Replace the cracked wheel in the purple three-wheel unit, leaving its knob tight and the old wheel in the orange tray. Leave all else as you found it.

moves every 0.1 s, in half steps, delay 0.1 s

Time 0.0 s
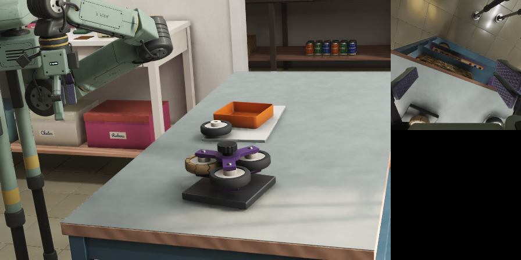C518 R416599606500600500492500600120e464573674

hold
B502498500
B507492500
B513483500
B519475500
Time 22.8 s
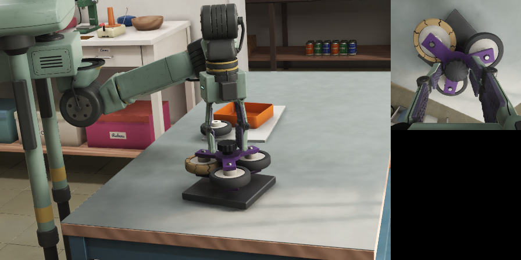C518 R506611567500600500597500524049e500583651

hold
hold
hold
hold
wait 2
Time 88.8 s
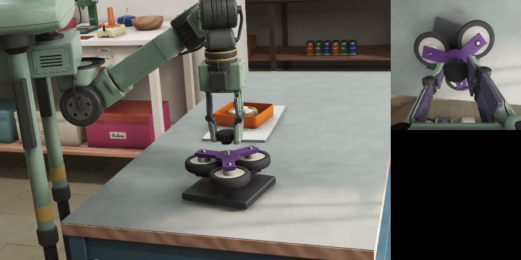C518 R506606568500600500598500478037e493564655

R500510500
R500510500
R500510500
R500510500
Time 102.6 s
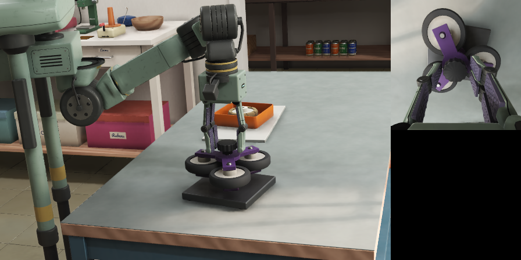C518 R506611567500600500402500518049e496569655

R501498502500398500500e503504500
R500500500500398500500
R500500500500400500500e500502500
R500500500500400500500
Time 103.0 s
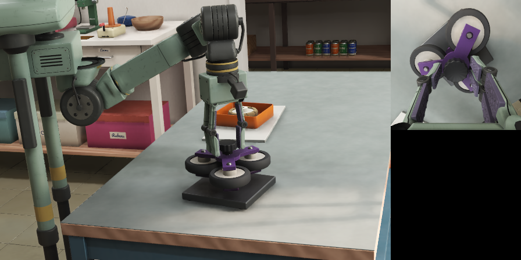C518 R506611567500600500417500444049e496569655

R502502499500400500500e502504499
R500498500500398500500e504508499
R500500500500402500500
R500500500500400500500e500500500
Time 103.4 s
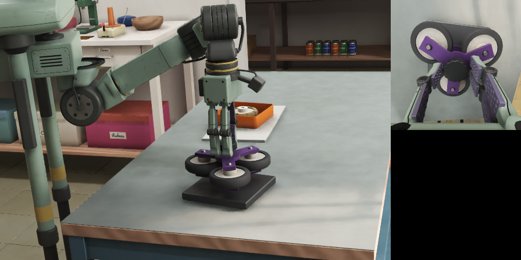C518 R506611567500600500487500401049e496569655

R498500501500400500500
R500502500500398500500e498496501
R500500500500416500500e505510496
R500500500500454500500
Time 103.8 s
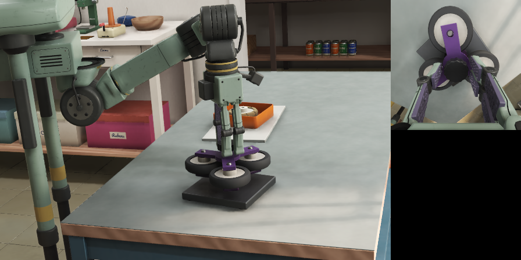C518 R506611567500600500548500412049e496570655

hold
hold
hold
R500500500500500500477
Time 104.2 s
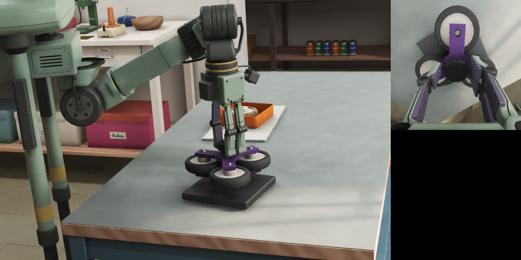C518 R506611568500600500553500415049e496570655

R500500500
hold
hold
hold
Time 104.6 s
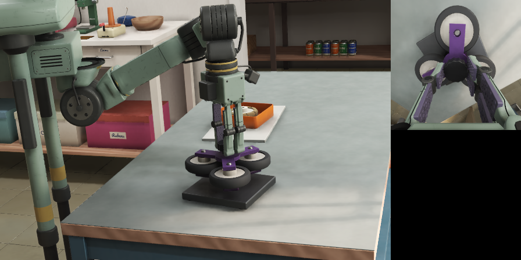C518 R506611567500600500553500415037e496570655

hold
hold
hold
R500500500500518500500
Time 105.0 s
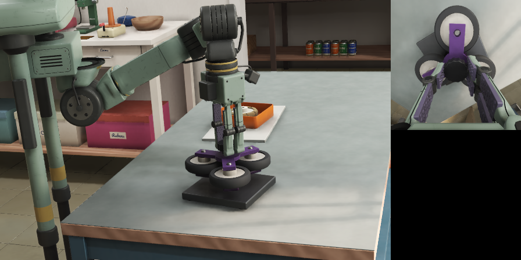C518 R506611567500600500553500415037e496570655

R500500500500560500500
R500500500500594500500
R500500500500608500500
R500500500500610500500e512530493
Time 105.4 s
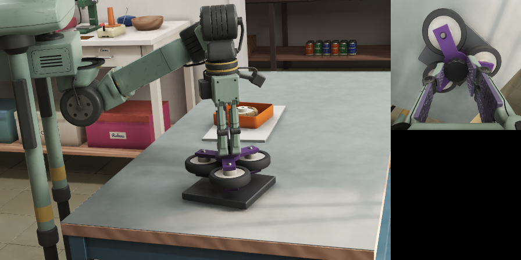C518 R506611567500600500495500400037e498574654

R500500500500610500500
R500500500500610500500
R500500500500612500500
R500500500500610500500e502506496
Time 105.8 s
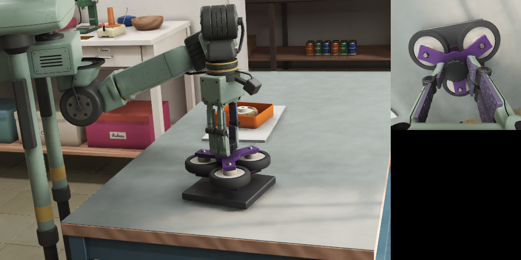C518 R506611567500600500423500436037e500579653

R500500500500610500500e498496501
R500500500500608500500
R500500500500612500500e500500500
R500500500500612500500e498494501
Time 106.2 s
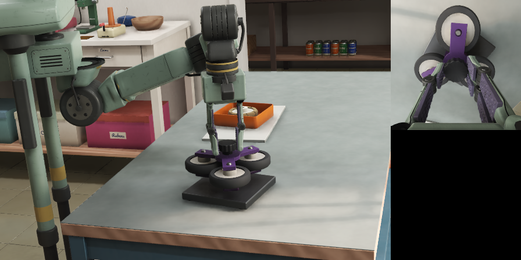C518 R506611567500600500401500515037e500579653

R500500500500610500500
R500500500500610500500e502508496
R500500500500608500500e497494503
R500500500500610500500
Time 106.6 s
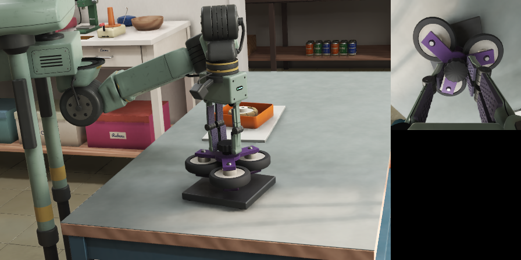C518 R506611567500600500443500582037e500579653

R500500500500612500500e502504499
R500500500500610500500e498492504
R500500500500610500500
R500500500500612500500
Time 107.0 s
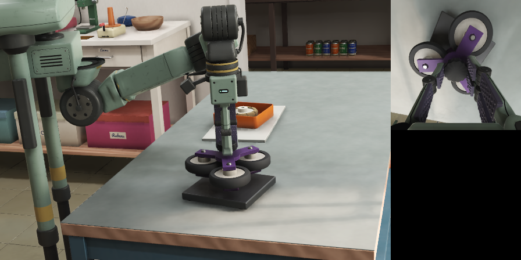C518 R506611567500600500533500594037e500579653

R500500500500610500500e498496504
R500500500500610500500
R500500500500608500500
R500500500500594500500
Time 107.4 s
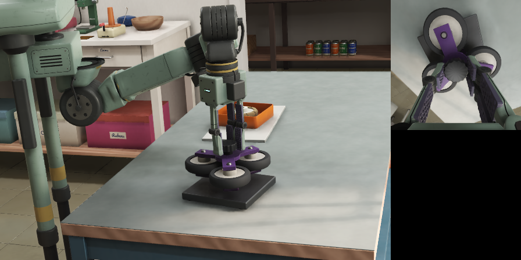C518 R506611567500600500592500540037e500580652

R500500500500548500500
hold
R500500500500502500500
hold
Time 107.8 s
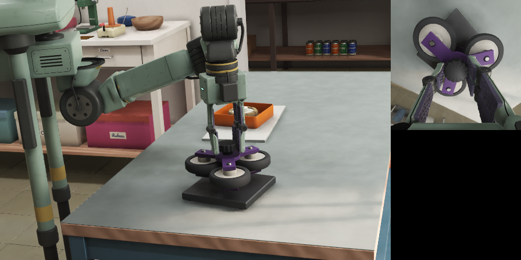C518 R506611567500600500596500527037e500581652

hold
R500500500500500500512
hold
hold
hold
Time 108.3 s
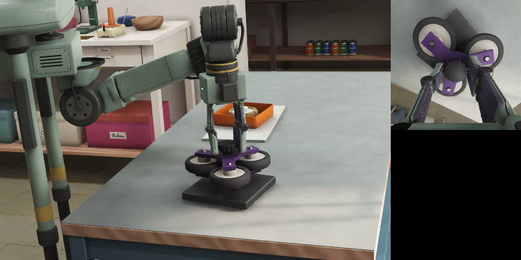C518 R506611567500600500596500527049e500581652

hold
hold
R500500500500482500500
R500500500500440500500
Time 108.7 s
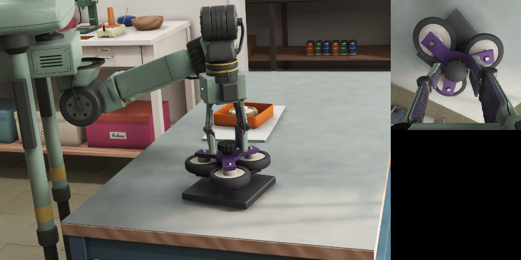C518 R506611567500600500595500533049e500581652

R500500500500406500500
R500500500498392501500e493474511
R501500502500392500500
R501500502500390500500
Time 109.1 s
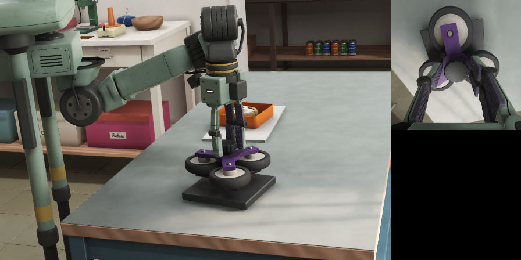C518 R506611567500600500546500589049e499576653

R500500500500390500500
R500500500500392500500
R499498498500388500500
R500500500500390500500
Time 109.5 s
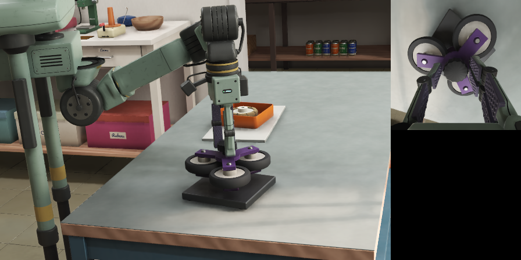C518 R506611567500600500466500594049e497571654

R500500500500390500500e495492504
R500500500500392500500e500500503
R500500500500390500500
R500500500500392500500e500500503
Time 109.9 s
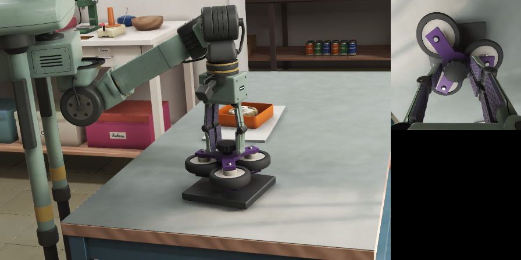C518 R506611567500600500407500537049e496569655

R500500500500392500500
R500500500500390500500e503506500
R500498500500392500500
R500502500500394500500e502502499
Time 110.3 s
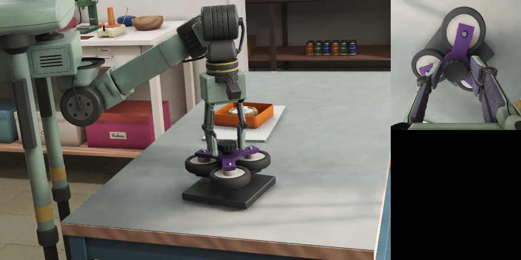C518 R506611567499600500410499457049e496569655

R501500502502390499500e502504499
R500500500500392500500e500500500
R500498500500392500500e502502499
R500500500500390500500
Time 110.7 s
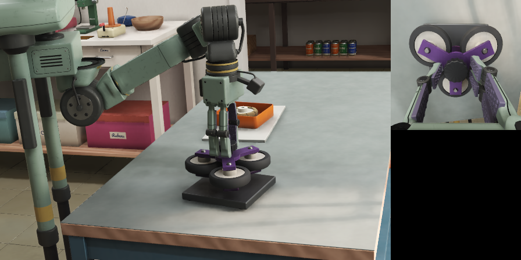C518 R506611567500600500471500404049e496570655

R500502500500390500500e502504499
R500500500500392500500
R500500500500408500500e497494500
R500498500500452500500
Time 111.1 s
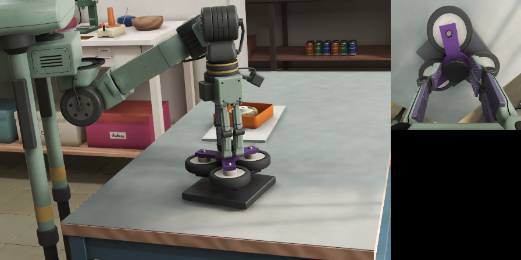C518 R506611567500600500547500412049e496569655

hold
hold
R500500500500500500500
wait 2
R500500500500500500477
hold
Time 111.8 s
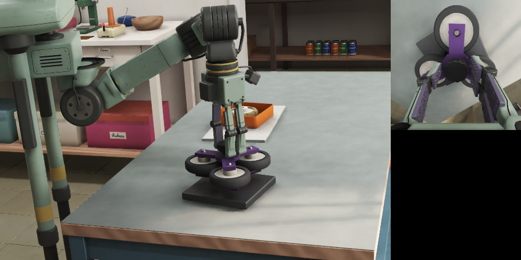C518 R506611567500600500552500415049e496569655

hold
hold
hold
hold
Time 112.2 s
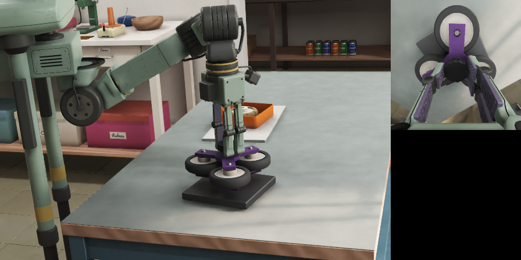C518 R506611567500600500553500415038e496569655

hold
hold
R500500500500518500500
R500500500500560500500
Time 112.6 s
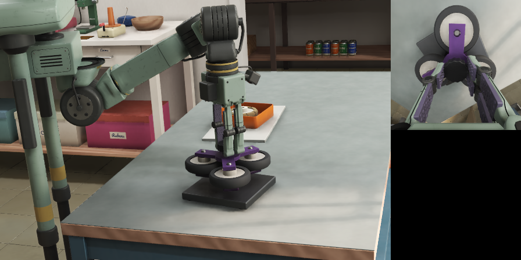C518 R506611567500600500548500412037e496569655

R500500500500594500500
R500500500500608500500
R500500500500612500500
R500500500500610500500
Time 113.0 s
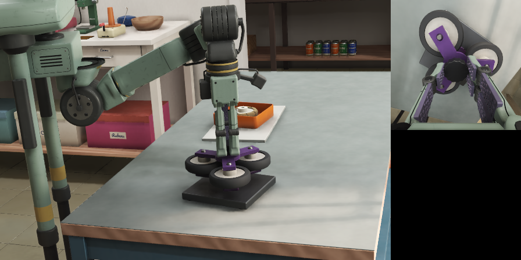C518 R506611567500600500484500401037e498574654

R500500500500610500500
R500500500500610500500
R500500500500610500500
R500500500500612500500
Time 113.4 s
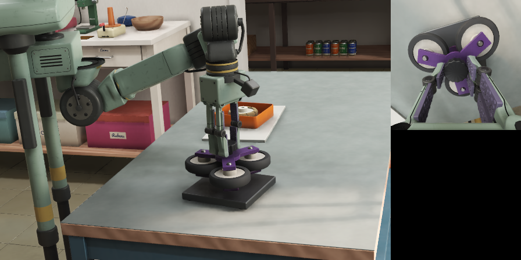C518 R506611567500600500416500445037e499578653

R500500500500612500500e500502500
R500500500500610500500
R500500500500608500500
R500500500500612500500e500496503
